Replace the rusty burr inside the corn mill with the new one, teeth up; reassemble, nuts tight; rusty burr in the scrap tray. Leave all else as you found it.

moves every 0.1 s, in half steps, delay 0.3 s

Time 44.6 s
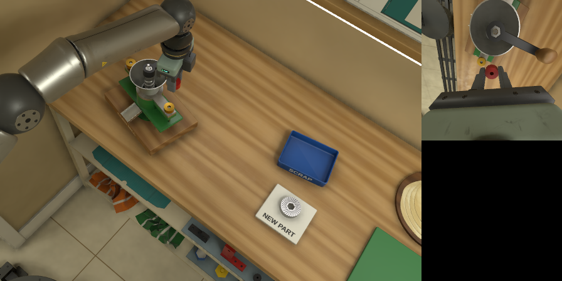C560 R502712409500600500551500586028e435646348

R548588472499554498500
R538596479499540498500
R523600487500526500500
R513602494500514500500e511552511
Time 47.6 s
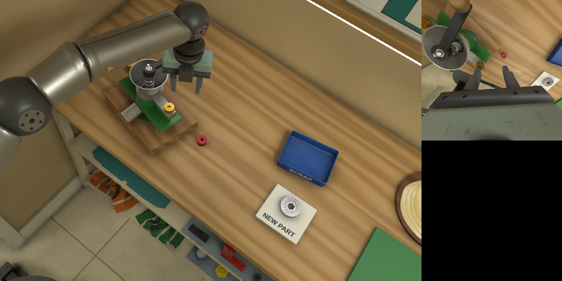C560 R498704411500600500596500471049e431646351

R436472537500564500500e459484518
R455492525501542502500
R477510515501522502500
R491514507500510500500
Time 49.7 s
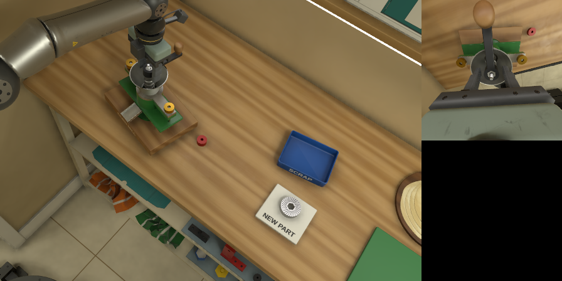C560 R480712421496600496566500424049e419646359

R500500500500500500490
R500500500500500500490
R500500500500500500490
hold
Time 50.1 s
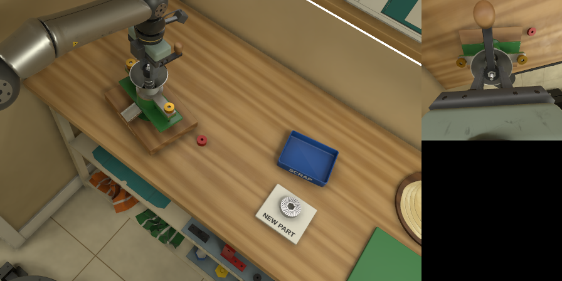C560 R480712421496600496566500424030e419646359

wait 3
R500488500505500495500
R500476500508500492500
R499464498
R502462499
R500464500
R498468501
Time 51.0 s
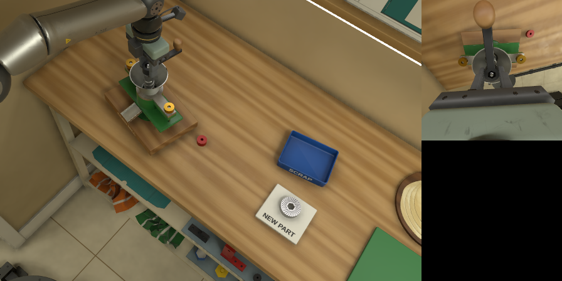C560 R480706421500600500566500425030e416641357

R500480500
R502492499
hold
hold
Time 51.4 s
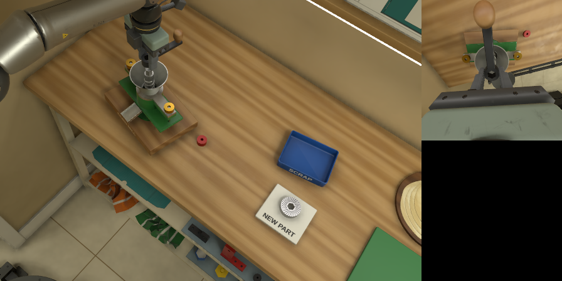C560 R480701421500600500566500424030e417641356

hold
R489490499500488500500
R474484497500474500500
R448502494498450501500
R427528491495424504500
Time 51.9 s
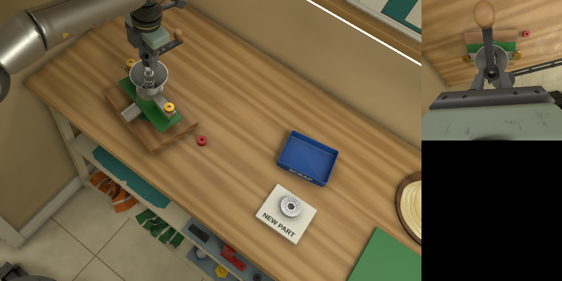C560 R480700421499600500566500425030e417640356

R412542489492408502500
R407546487492402502500e446458486
R405550487492402500500e448464485
R412558489494406500500e459472487
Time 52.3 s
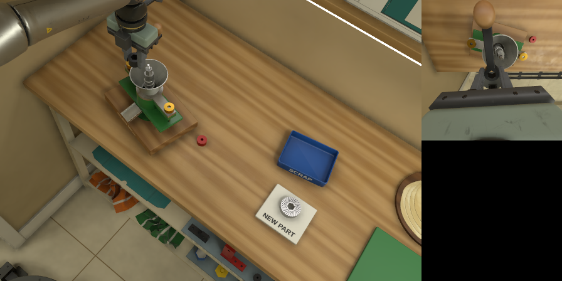C560 R467703419499600497593500462030e408631353

R424572490496418499500
R439584490496434499500
R457596493496452499500
R472602497498468499500
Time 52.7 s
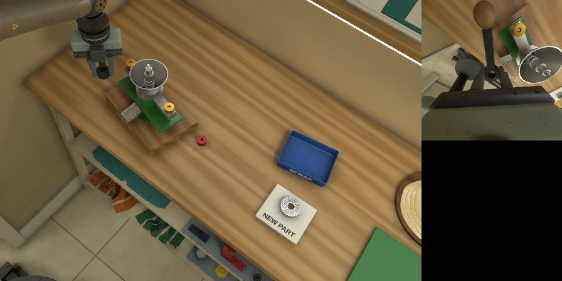C560 R447715417503600492594500534030e398625351

R485606500500484500500
R496606499
R500594500
R500578500
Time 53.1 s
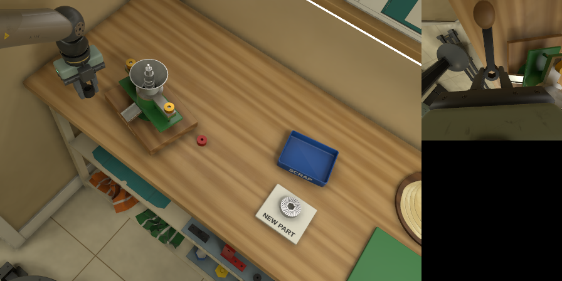C560 R439737416507599491578500562030e398630356

R500554500
R500534500
R500516500
R500504500500500500520
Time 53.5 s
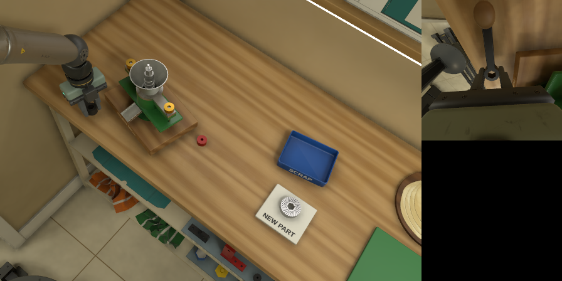C560 R439757416507599491578500563030e401639362

hold
hold
hold
hold
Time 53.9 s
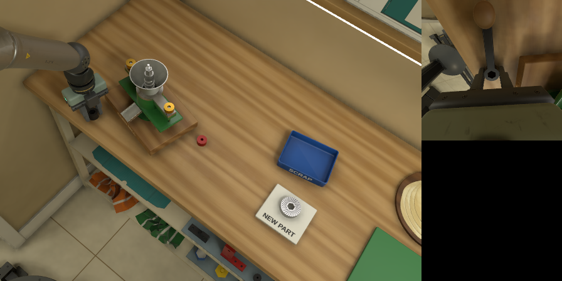C560 R439760416507599491578500563050e401640363

hold
R500474500e490484493
R500444500500502500500e484470482
R503418503502516499500e485462475
R510406507500538500497
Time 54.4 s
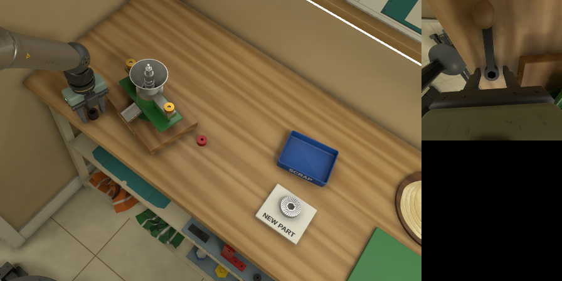C560 R439755416507599491578500563050e401639362

R516410512501566502500
R519426517502588501500
R522444521502598501500
R523458523502600499500
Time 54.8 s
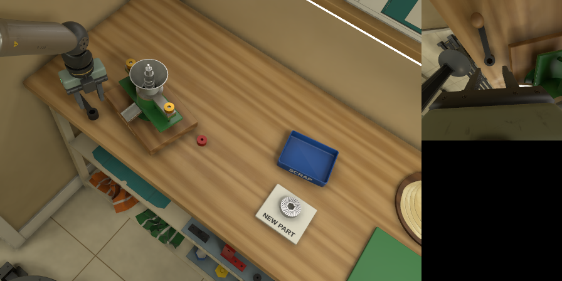C560 R440738417504599491593500538047e398632358

R525468522502600499500
R525474522504600499497
R525476522503600497500e496518516
R523480523501600498500e495522518
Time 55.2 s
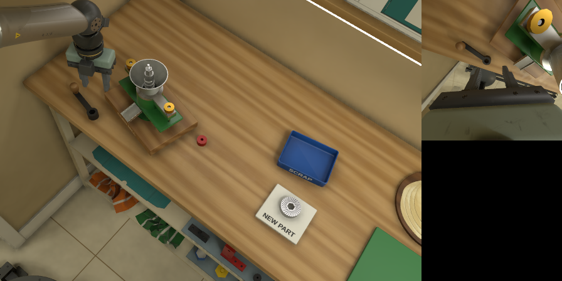C560 R445728422497600492593500464047e398634359

R524484525501600498500e499522517
R527486522501600498500e502520514
R527486522501600498500e500522515
R527488522501600496500
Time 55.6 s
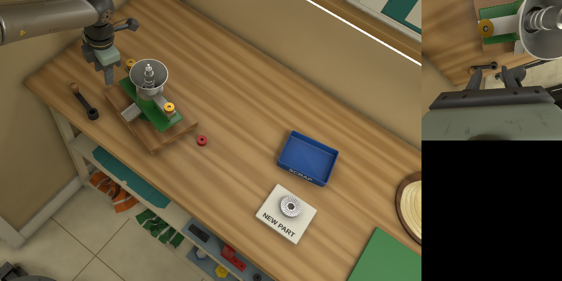C560 R451723427495600497542499409044e398638363

R527488522501600496497
R526488520499600498500
R526488520499600498500
R527488522497600497500
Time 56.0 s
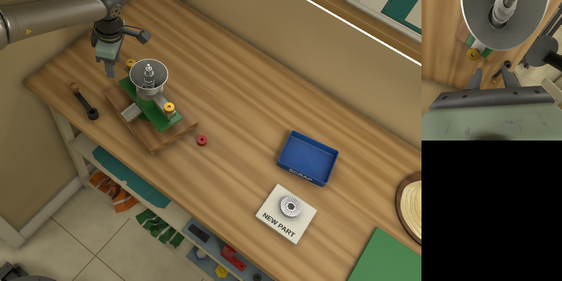C560 R457720432497600501468500405042e398644366

R526488520498598499500
R526490520498596499500
R521492515498578499500
R513494511499554498500
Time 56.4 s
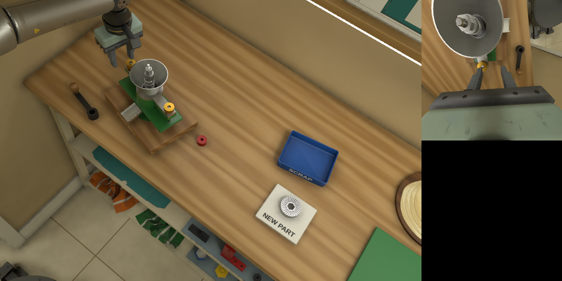C560 R463717437499600501408500462041e402651370

R507496504500530500500
R502498501500512500500
hold
hold
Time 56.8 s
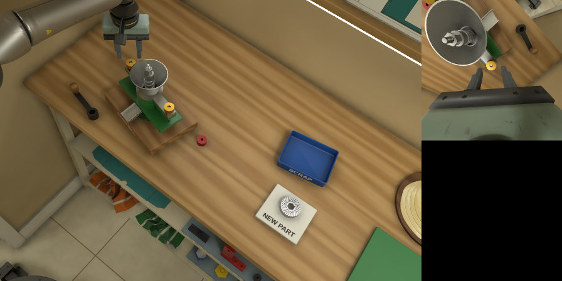C560 R466716438500600500400500496041e406657371

hold
hold
R500508500500526500500
R500518500500552500500
R501532502500566500500e488520510
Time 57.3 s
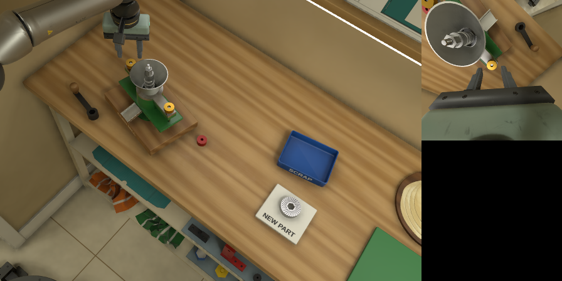C560 R466716439500600500400500497041e406657371

R500542500500568500500e487524512
R500544500500544500500
R500534500500516500460
R500520500
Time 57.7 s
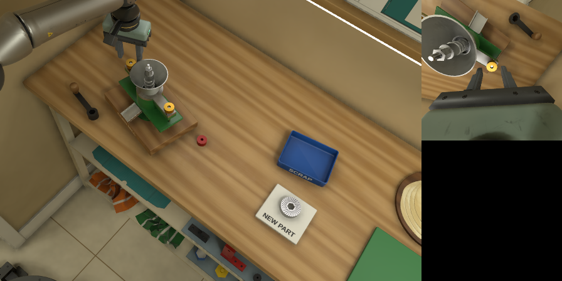C560 R466721439500600500407500536041e404660373

hold
hold
hold
hold
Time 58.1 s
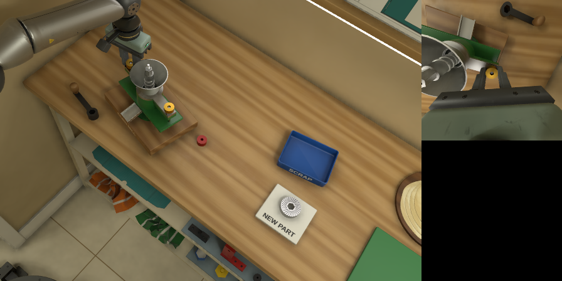C560 R466727439500600500412500548025e404662373

R500502500500450500500
R500502500500402500500
R500502500500386500500
R500502500500386500500
R500502500500386500500e505494496
R500502500500386500500
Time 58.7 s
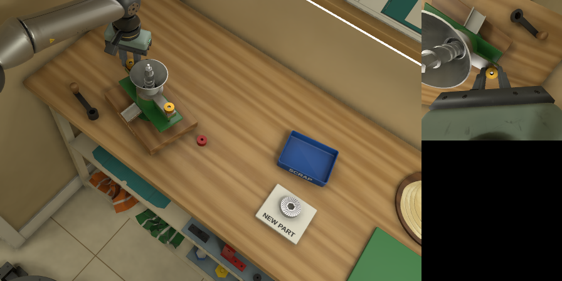C560 R466727439500600500400500492025e405660372

R500502500500386500500
R500502500500386500500
R500502500500386500500
R500502500500386500500
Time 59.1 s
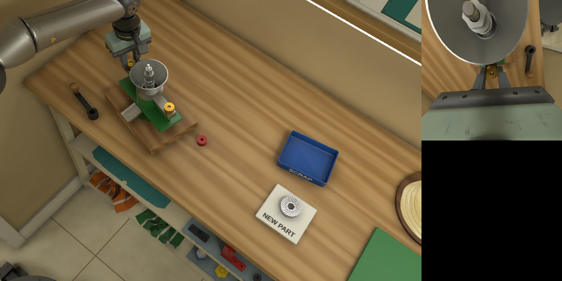C560 R466727439500600500433500426025e407658371

R500502500500386500500e510494497
R500502500500386500500
R500502500500384500500
R500502500500386500500
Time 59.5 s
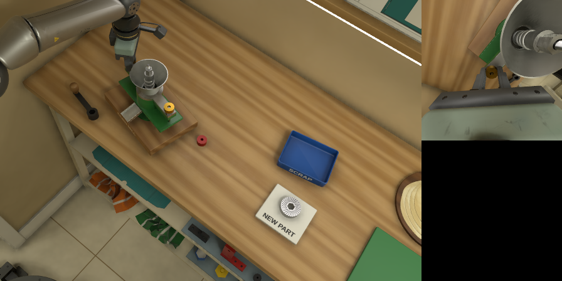C560 R466727439500600500524500403025e409656369

R500502500500386500500
R500502500500386500500
R500502500500386500500e509496495
R500502500500386500500
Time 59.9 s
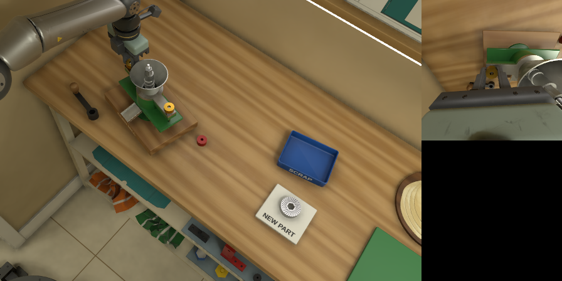C560 R466727439500600500584500446025e412654367

R500502500500386500500
R500502500500386500500
R500502500500386500500
R500504500500386500500
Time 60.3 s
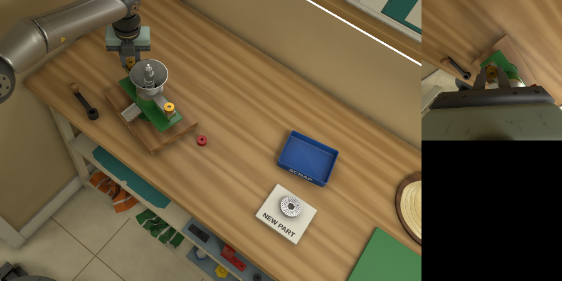C560 R466727439500600500595500530025e414653366

R500504500500386500500
R500504500500386500500
R500504500500386500500e509500495
R500504500500394500500
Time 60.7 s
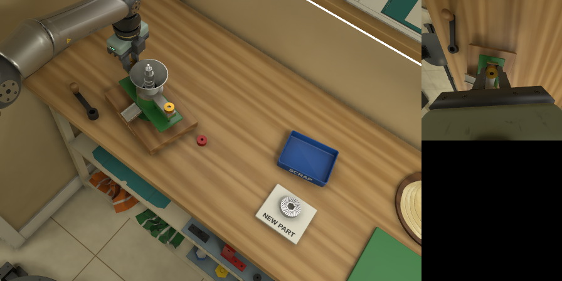C560 R466727439500600500529500596025e418653364

R500504500500434500500
hold
hold
R500504500500500500500
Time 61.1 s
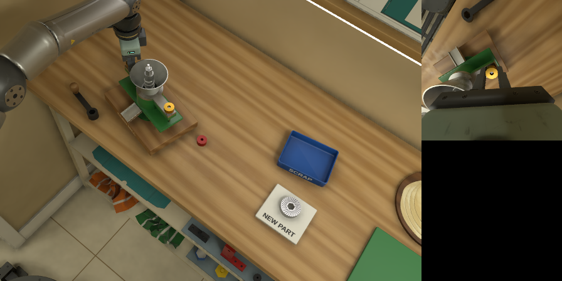C560 R466727439500600500461500592025e420652362

hold
hold
R500500500500500500500
hold
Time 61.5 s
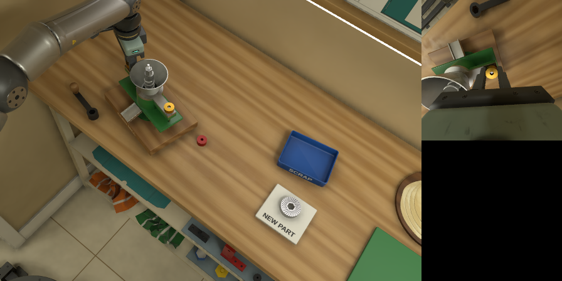C560 R466727439500600500457500590025e420652362

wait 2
R500500500500500500510
hold
R500500500500504500500
R500502500500542500500
R500502500500586500500
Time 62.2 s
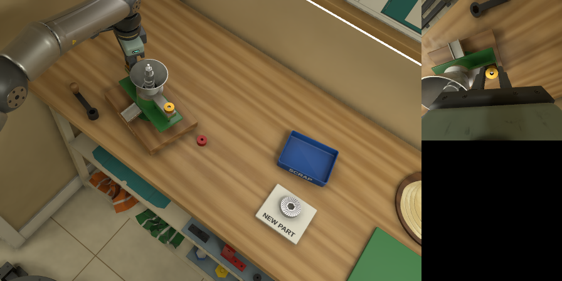C560 R466727439500600500457500590035e420652362

R500502500500606500500
R500500500500612500500
R500500500500614500500
R500500500500612500500
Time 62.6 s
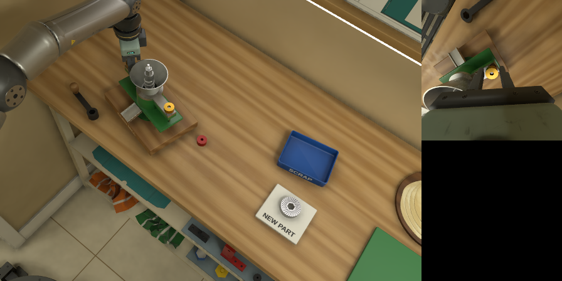C560 R466727439500600500498500600035e418652363

R500500500500612500500
R500500500500612500500
R500502500498612501500e485512513
R502502499498612501500
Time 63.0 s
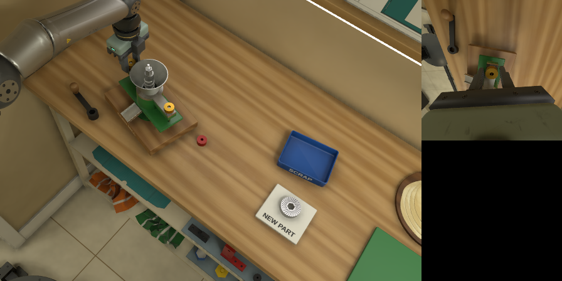C560 R466727439500600500575500567035e415653365

R500500500500612500500
R500498500500612500500
R498500501500612500500
R500502500500612500500
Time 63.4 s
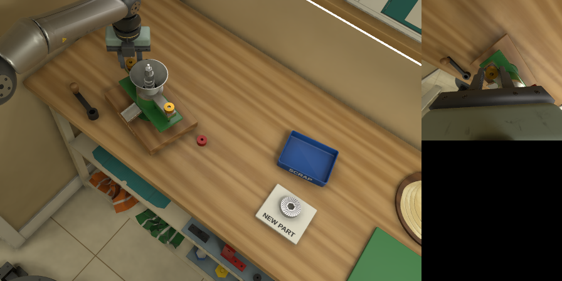C560 R466727439500600500597500477035e412654367

R500500500500612500500
R500500500500612500500e484510511
R500500500500612500500
R500500500500612500500
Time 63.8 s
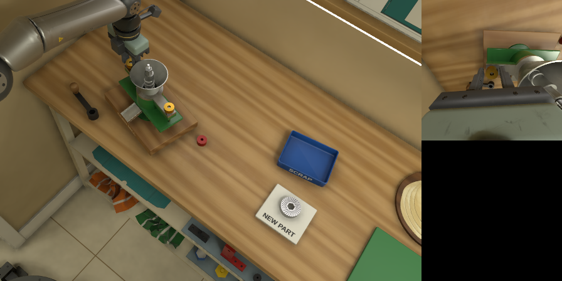C560 R466727439500600500556500417035e410656369

R502500499500612500500
R500500500500612500500
R498500501500614500500
R500500500500610500465
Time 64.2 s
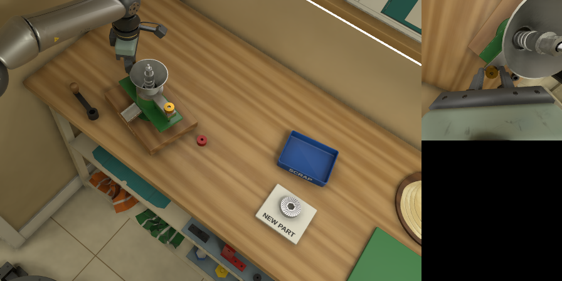C560 R466727439500600500474500403035e408658370

R502500499500574500500
R500500500500528500500
hold
R500500500500498500500
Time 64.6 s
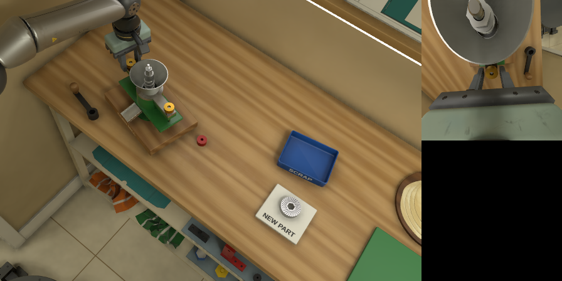C560 R466727439500600500410500456025e406659371

R500500500500462500500e498502501
R500500500500416500500
R500500500500392500500
R500500500500388500500
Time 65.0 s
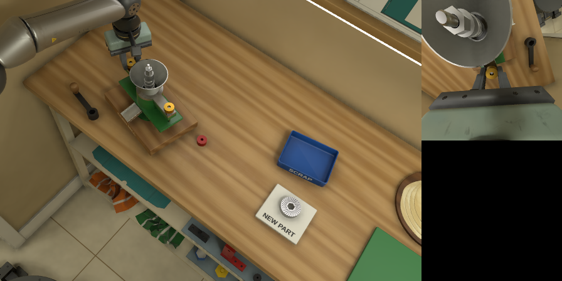C560 R466727439500600500415500448025e406659372

R500500500500388500500
R500500500500386500500
R500500500500386500500
R500500500500388500500e507494496
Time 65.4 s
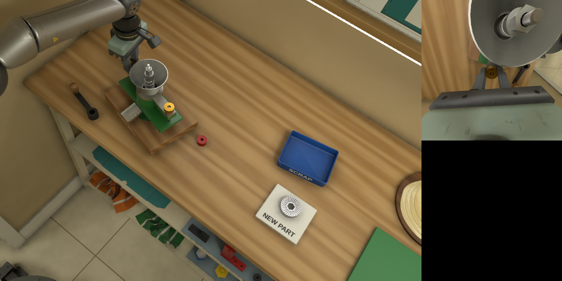C560 R466727439500600500471500404025e408657370

R500500500500388500500
R500500500500388500500
R500500500500388500500
R500500500500388500500
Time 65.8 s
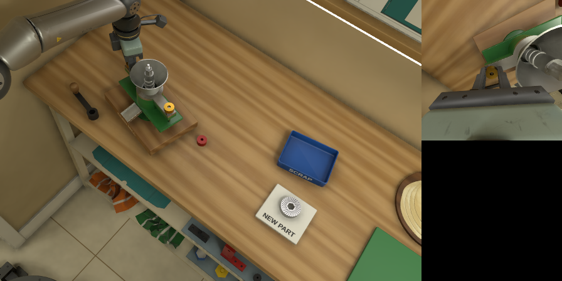C560 R466727439500600500554500416025e410656369

R500500500500386500500
R500500500500388500500
R500500500500388500500e509496493
R500500500500388500500
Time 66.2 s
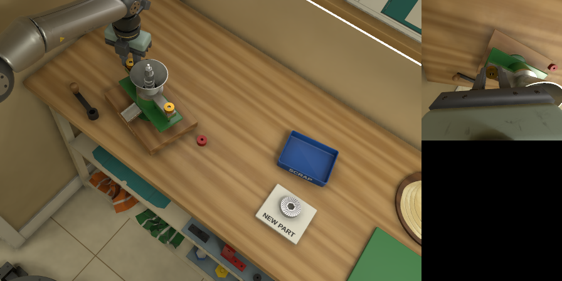C560 R466727439500600500600500496025e413654367

R500500500500388500500
R500500500500388500500
R500500500500388500500
R500500500500386500500
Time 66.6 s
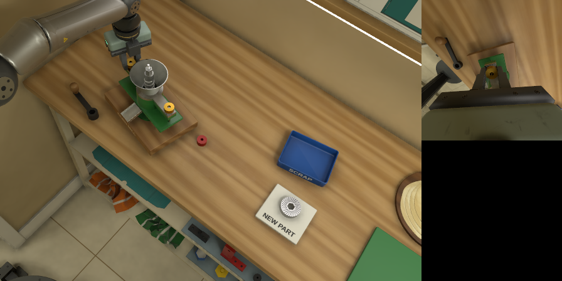C560 R466727439500600500569500573025e416653365

R500500500500388500500e511498495
R500500500500390500500
R500500500500426500500
R500500500500470500500
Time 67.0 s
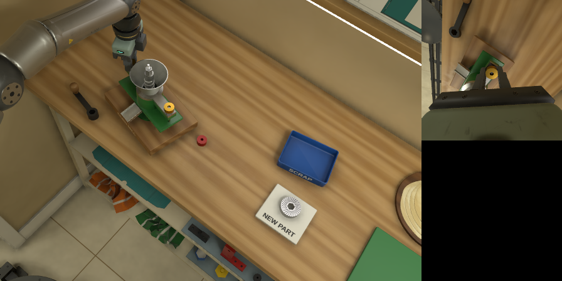C560 R466727439500600500500500600025e419652363

hold
hold
R500500500500502500510
hold
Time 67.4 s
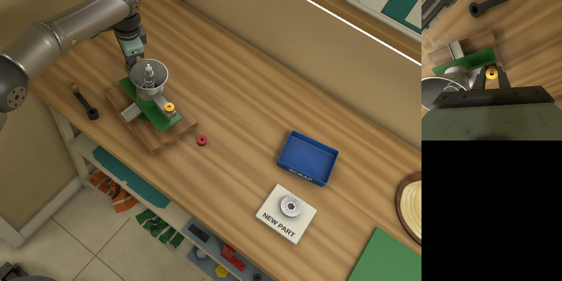C560 R466727439500600500457500590025e420652362

hold
hold
R500500500500502500500
R500500500500538500500
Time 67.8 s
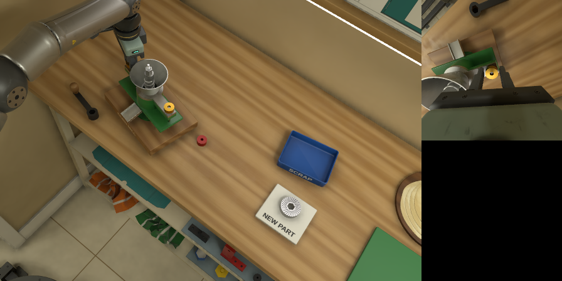C560 R466727439500600500458500591035e420652362

R500500500500584500500
R498500501500606500500
R500500500500612500500
R502500499500612500500
